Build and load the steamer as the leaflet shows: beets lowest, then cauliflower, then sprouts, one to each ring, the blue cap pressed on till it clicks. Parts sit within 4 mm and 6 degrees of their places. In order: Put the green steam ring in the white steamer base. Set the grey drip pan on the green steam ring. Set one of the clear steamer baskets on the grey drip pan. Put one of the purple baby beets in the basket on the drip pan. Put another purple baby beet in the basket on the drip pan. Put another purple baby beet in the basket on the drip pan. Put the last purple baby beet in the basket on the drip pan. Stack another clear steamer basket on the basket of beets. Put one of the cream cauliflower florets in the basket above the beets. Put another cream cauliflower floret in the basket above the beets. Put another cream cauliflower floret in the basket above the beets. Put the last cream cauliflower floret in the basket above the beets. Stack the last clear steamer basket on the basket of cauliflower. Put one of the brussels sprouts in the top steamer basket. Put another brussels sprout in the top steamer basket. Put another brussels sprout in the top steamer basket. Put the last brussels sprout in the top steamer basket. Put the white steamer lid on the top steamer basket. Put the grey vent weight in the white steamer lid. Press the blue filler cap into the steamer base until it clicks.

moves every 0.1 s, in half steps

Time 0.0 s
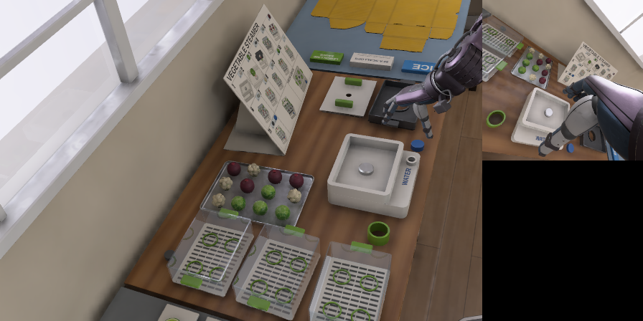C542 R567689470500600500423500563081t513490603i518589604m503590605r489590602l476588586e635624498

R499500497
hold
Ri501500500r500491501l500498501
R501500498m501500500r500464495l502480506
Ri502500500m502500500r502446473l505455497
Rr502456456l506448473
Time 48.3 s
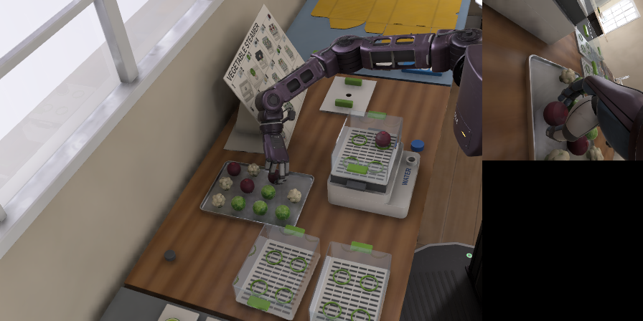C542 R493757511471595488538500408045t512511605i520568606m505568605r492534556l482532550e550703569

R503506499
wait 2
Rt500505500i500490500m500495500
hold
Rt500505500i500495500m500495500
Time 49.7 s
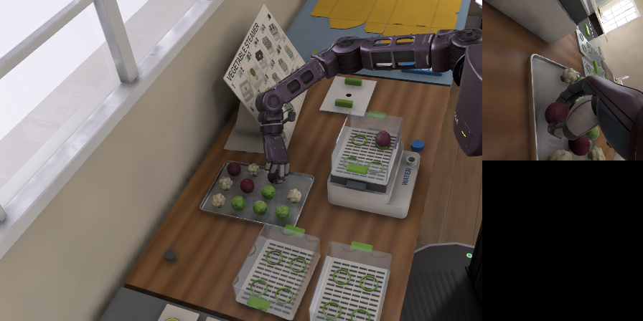C542 R493757511471595488538500408032t512515605i520559606m505560605r492534552l483533547e550704569

Rt501510498r500500498l500500498
Rr500500498l500500498
R506484496t501511498r500500498e498486504
R517458492r500500498l500500498e504470517
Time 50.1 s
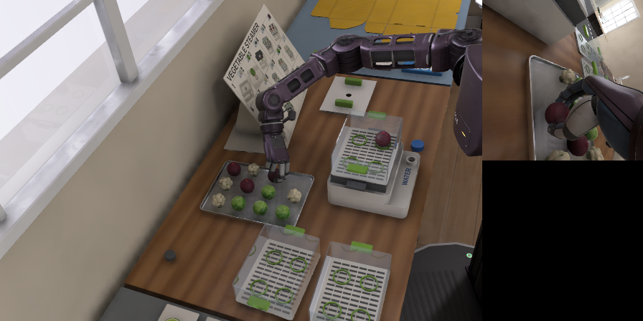C542 R493756511471595488538500408031t512515604i521559605m505560605r492534550l482533545e550703569

R533432488t501512498r500500498e512456533
R553418484m500496499r500501498l500501498e518452543
R568412480t502512498i498492498e518448543
R574412476t502513498e521446537
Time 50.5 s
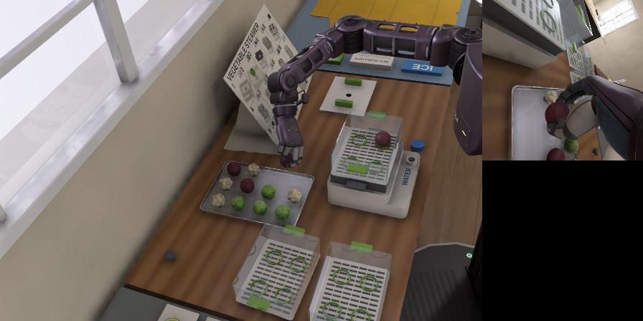C542 R505739508471595489538501407031t512515604i520559605m505560605r492535548l482534543e553693577

R574416476r500501499l500501500e521446531
R574416476e520444524
R579418474
R582418473
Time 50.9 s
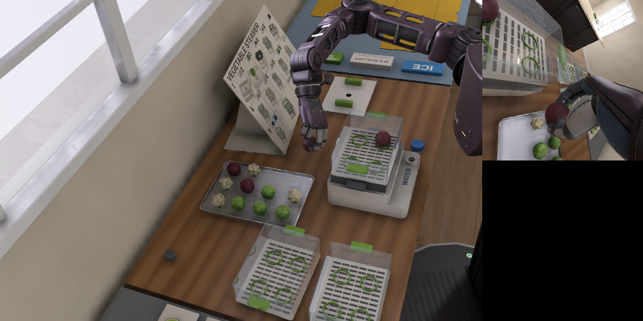C542 R518724504471595489538501407031t513516604i520559605m505560605r492535547l482535543e558682583

R586424472
R590432469
R585470472e515466506
R574528476e508488506
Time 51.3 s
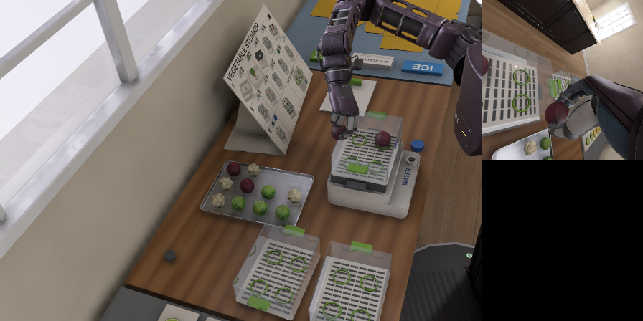C542 R536712498471595489538501407031t513516604i520559605m505560605r492535547l482535543e561673585

R551568483499498497500
R526578490
R509560495
R503528497
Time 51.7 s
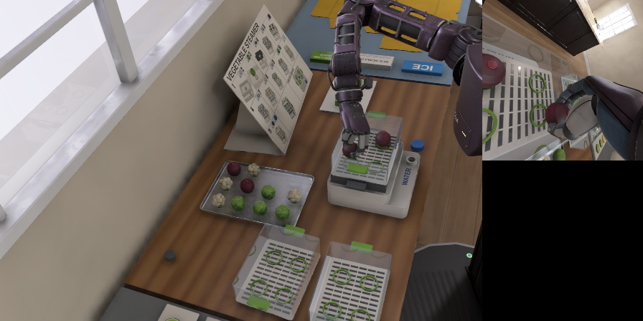C542 R542726496472595488539500408031t513516604i520559605m505560605r492535547l482535543e560677585

hold
hold
hold
R501514498
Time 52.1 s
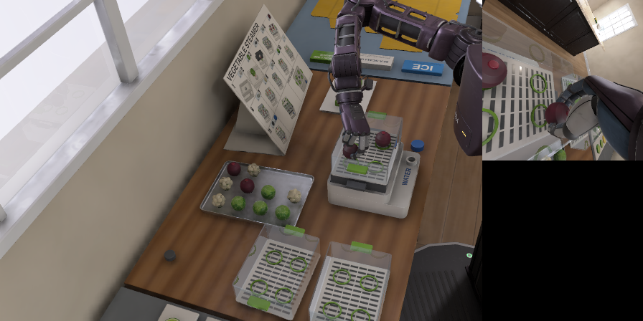C542 R542726496472595488539500408031t513516604i520559605m505560605r492535547l482535543e560678585

R501526498
R502528496
R502522496
R503514497
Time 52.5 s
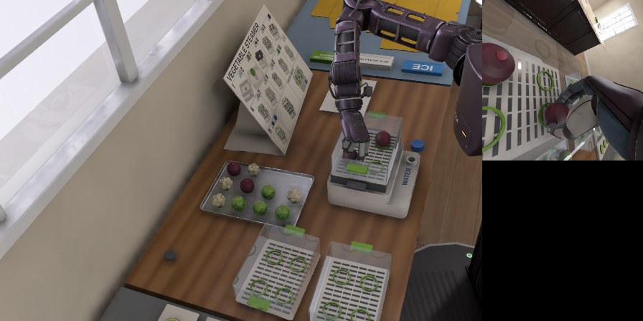C542 R542732496472595488539500408031t513516604i520559605m505560605r492535547l482535543e560681585

hold
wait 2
Rt501506499i499496499m500498499
Rt500499500i500499500m500499500
Rt500498500i500502500m500502500
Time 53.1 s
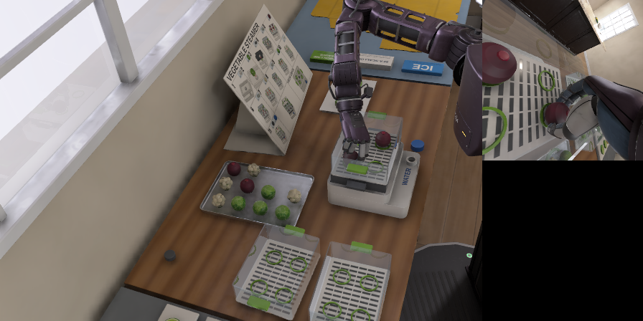C542 R543732496472595488539500408032t513515604i520560605m505560605r492535547l482535543e559681585

Rt500496500i500504500m500504500
Rt500495500i500509500m500508500r500500501l500500501
Rr500498503l500499503
Rt500499500i500505500r500499505
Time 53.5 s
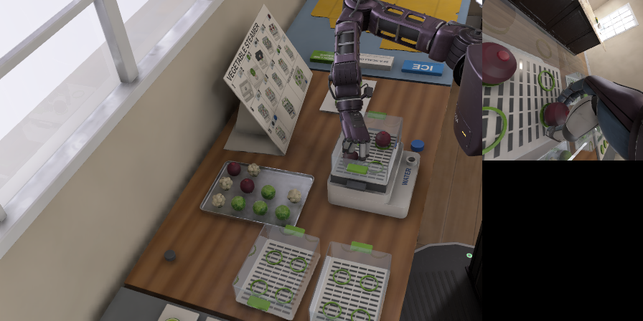C542 R543732496472595488539500408045t512510604i520567606m505567605r492535548l482535544e560681585

Ri500501500l501498505
R501482498r500500502e504484502
R501454498r500500502l500499503
R496424498500502500500
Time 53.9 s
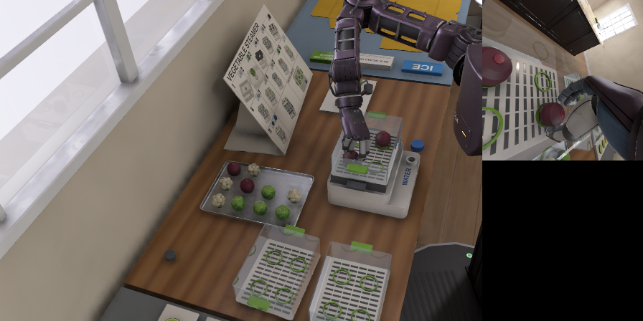C542 R542728496472595488539500408045t512510604i520568606m505568605r492534552l482533549e560678585

R488404501500506500500r500500502l500500501
R465424511501520498500
R429472521502538496500r500500502e509474500
R405514528502552496500e503490499
